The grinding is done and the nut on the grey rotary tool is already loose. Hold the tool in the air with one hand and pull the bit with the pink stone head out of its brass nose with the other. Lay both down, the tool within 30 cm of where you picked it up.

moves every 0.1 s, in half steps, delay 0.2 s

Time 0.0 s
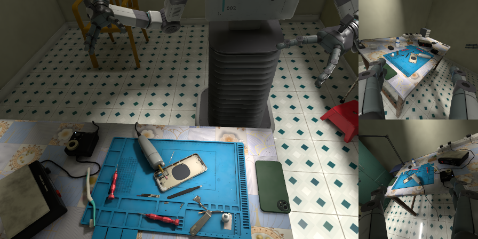C548 R426598437522529407407537490126t500425646i512574647m488574647e476631540 L574597384413525458452480586126t500575645i512426647m488426647e675633471

R501498501 L501498501
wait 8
R503498497 L500498500501500501500t500499500i500501500m500501500
R515502475504496504500t500506500i500494500m500494500 L495506485510496504500t500494500i500506500m500506500
R531508450509490511500t500512500i500489500m500489500 L490516464519492506500t500488500i500512500m500512500
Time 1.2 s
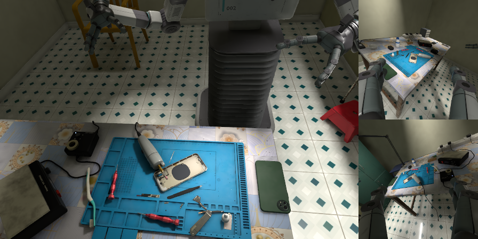C548 R426598437522529407408537490126t500425646i512574647m488574647e476631540 L574597384413525458452480586126t500575645i512426647m488426647e675633471

R542516427513486515500t500511500i500489500m500489500 L484524450527488509500t500489500i500511500m500511500
R547520415515486517500t500509499i500490499m500490499 L481528444531486510500t500491500i500511500m500511500
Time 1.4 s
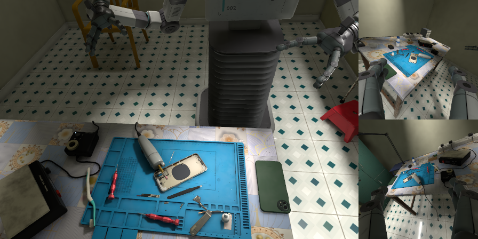C548 R428599433523532408407535488123t500429646i512570647m488570647e474631539 L574599382413526457451475584123t500571646i512430647m488430647e674633470

R548518414515486517500t500507500i500489500m500489500 L478528444533486509500t500493500i500511500m500511500
R550518412516484518500t500506500i500489500m500489500 L476528444534488510500t500494500i500511500m500511500e459514450
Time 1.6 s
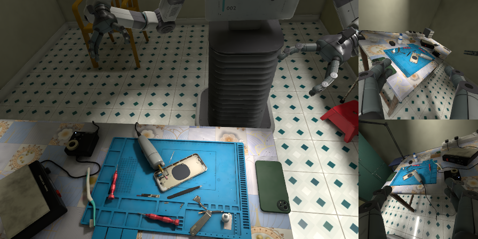C548 R433601424526538411406530485108t500437646i512562647m488562647e469630538 L572602376414527456448465578107t500563646i512438647m488438647e672634466

R544518412516484518500t500506500i500488500m500488500 L471526446533488509500t500494500i500511500m500511500e455512452
R544520412518482519500t500506500i500489500m500489500 L464528447534488507500t500494500i500511497m500511497e453510448
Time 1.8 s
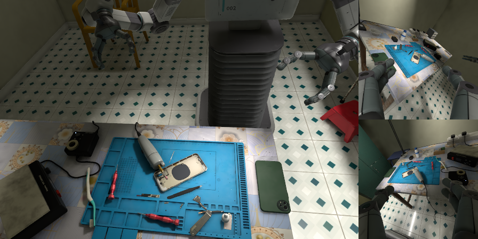C548 R438604414529545415405525481097t500441646i512555647m488555647e461628535 L569605369416530456446453570096t500559646i512445647m488445647e668635461

R543518411518482519500t500507500i500496500m500496500 L459526450534488507500t500493500i500511493m500511493e452506446
R542518408519482518500t500508500i500495500m500495500 L453528453536488506500t500492500i500512487m500512487e446506446
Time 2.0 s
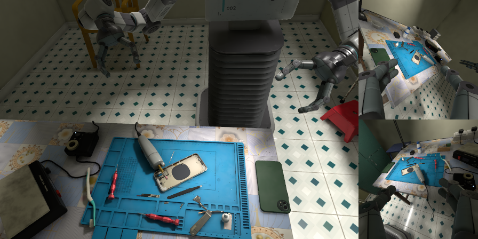C548 R443606405531552420405520476086t500445646i512548647m488548647e451625530 L565609363416533456445443561086t500555646i512452647m488452647e663637456

R544516407518482519500t500509500i500496500m500496500 L448526454536488506500t500491497i500512487m500512487
R541516410518482519500t500499500i500497500m500497500 L445524459534488505500t500491493i500511491m500511491
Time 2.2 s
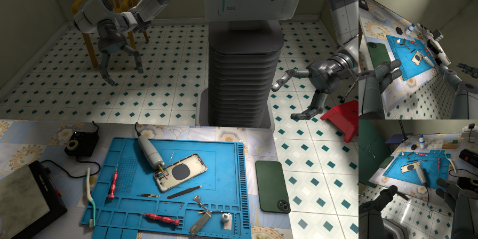C548 R448609395532560427406515471079t500449646i512545647m488545647e440620523 L561612358417536457445434550074t500551646i512460642m488460642e658637450

R533512427515486517500t500509499i500490499m500490499 L454516470528490502500t500491490i500510496m500510496
R522508444512490514500t500502500i500499500m500499500 L463510479521492501500t500490488i500509499m500509499
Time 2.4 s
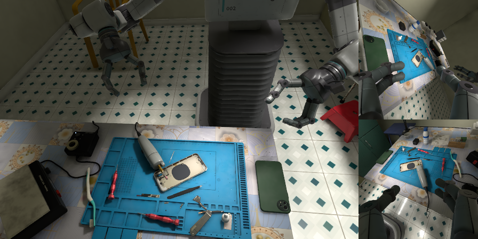C548 R452612385533567434407510465071t500454646i512542647m488542647e429612512 L554616352418540459444426538059t500545644i512469633m488469633e652638444

R520508453509490511500t500503500e468440432 L466508484518494501500t500489490i500506500m500506500
R518510454509490511500t500501500e482460428 L466510484518494501500t500491494i500505500m500505500
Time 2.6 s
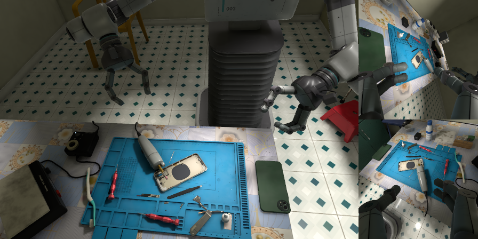C548 R455614377531573439408507461064t500456646i512538646m488538646e420602502 L549618349420544460443423529047t500538638i512474631m488474631e647637439

R517520453509490511500t500501500e500498424 L460510481520492499500t500493498i500504500m500504500
R517528450509490511500e522542419 L456512483521490498500t500495500
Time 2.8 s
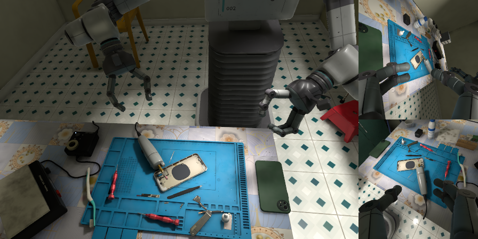C548 R457615372531576443410505458066t500457646i512540647m488540647e417595495 L545619347420547462443421522036t500531631i512478631m488478631e643636436

R521534448509490508500e533558416 L451510482523490496500t500495500
R523546453507492507500e535550428 L439512481525488494500t500497500
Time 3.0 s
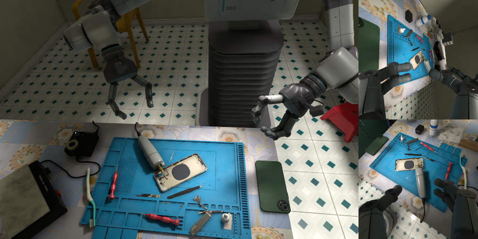C548 R458618367529580447411502455066t500458646i512540647m488540647e416593488 L541620345422550463442420514030t500527630i512480631m488480631e639635433

R523558458504494507500 L427510478529484492500t500495498i500504498m500504498
R518556473 L420508483529482489500t500498500i500500499m500500499
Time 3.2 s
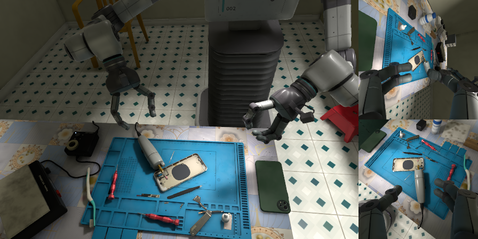C548 R460622361529582451413502452066t500458646i512541647m488541647e419599479 L535622343424554465441420505026t500524630i512481631m488481631e634634430

R510542487500500503500 L425508487528480488500t500497499i500501499m500501499e421462459
R506524497 L427506487525478485500t500494498i500504499m500504499e418458464
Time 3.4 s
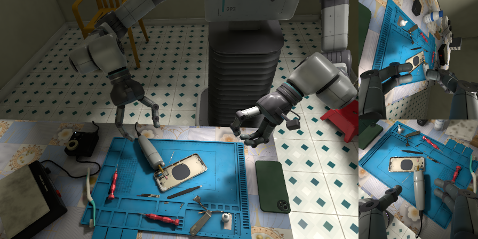C548 R463630356528584453414501450066t500458646i512541647m488541647e423603473 L526624340428561467438422492022t500522629i512483630m488483630e626631424

R503508500 L433504489522476485500t500498500i500499501m500499501e425452465
L445498492517478485500t500500501e447448463
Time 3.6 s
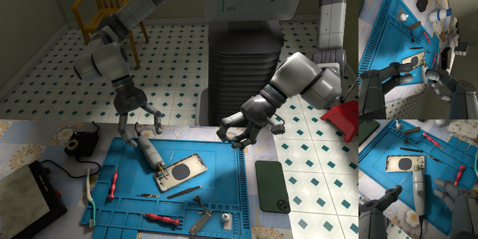C548 R463634355527584453414500450066t500458646i512541647m488541647e424605472 L518626339434568468435427479021t500521629i512483630m488483630e618627420

L460498496511484488500e466452466
L480496498507490493500e482468478
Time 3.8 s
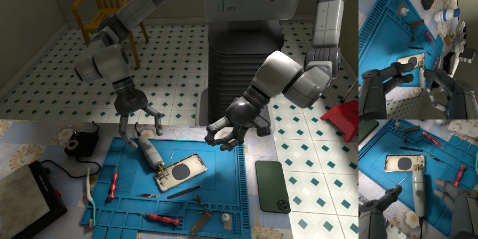C548 R463635355527584453414500450066t500458646i512541647m488541647e424606472 L511626337440574468434433468018t500518628i512484630m488484630e610622416

hold
hold
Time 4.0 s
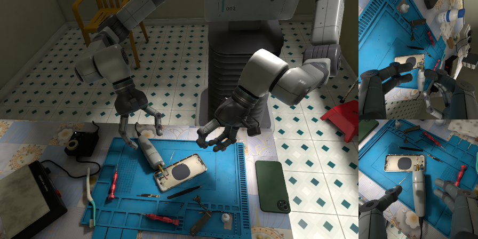C548 R463635355527584453413500450066t500458646i512541647m488541647e424606472 L507626337445577468433437462020t500519629i512482631m488482631e607617413

hold
R501496501
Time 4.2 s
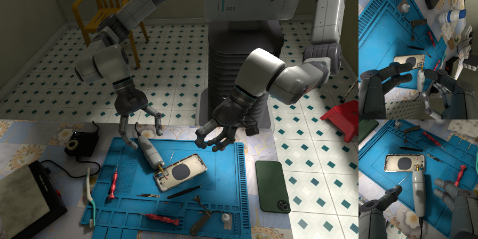C548 R463635355527584453413500450066t500458646i512541647m488541647e424606472 L507627337446578468433437461020t500519629i512482631m488482631e606616412

R503494503 L503496503
R503492503 L503494503
hold
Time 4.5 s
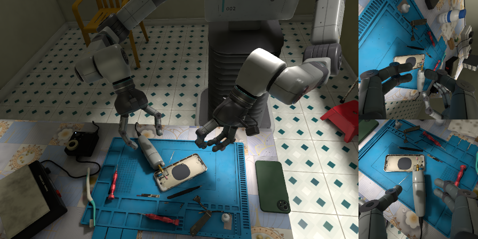C548 R463635355527584453413500450066t500458646i512541647m488541647e424606472 L507626337446578468433437461020t500519629i512482631m488482631e606616412

hold
hold
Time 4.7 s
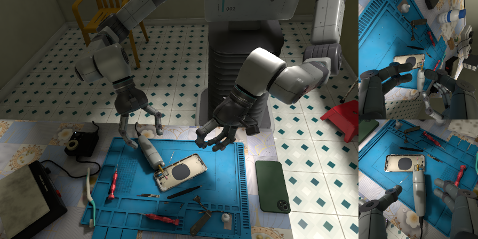C548 R463634355527584453413500450066t500458646i512541647m488541647e424606472 L507626337446578468433437461020t500519629i512482631m488482631e606616412

R507520496t500505500i500495500m500495500
R510544490
R511556488500498500500t500505500i500495500m500495500
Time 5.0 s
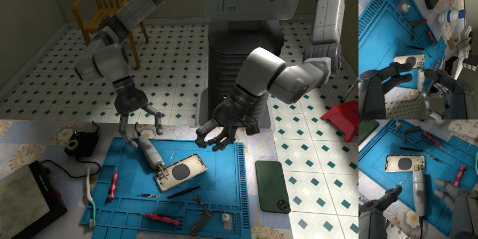C548 R463634355527584453413500450066t500458646i512541647m488541647e424605472 L507626337446578468433437461020t500519629i512482631m488482631e606616412

R510552490t500504499
R508544491t500512498i500491499m500491499
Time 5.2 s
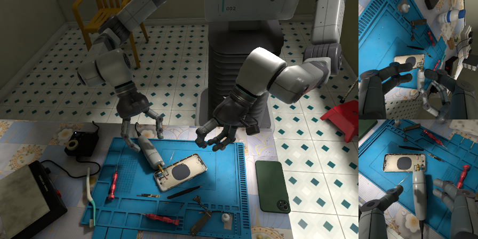C548 R464639354527584453414500450059t500461646i512537647m488537647e426607471 L507626337446578468433437461020t500519629i512482631m488482631e606616412

R505532494500500500500t500501500i500499500m500499500
R504522496
